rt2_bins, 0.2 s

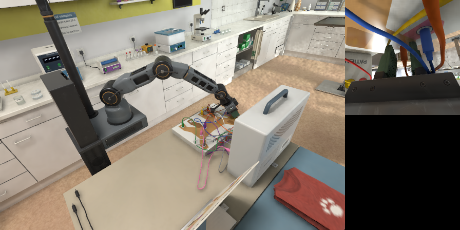R 588 -441 58, 43 -33 -84, 60 80 -1, 26. Base. Camera -221 -885 699, 49 65 -58, 75 -65 -8

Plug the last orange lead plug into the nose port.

0 126 130 142 129 127 128 185 128 128 128
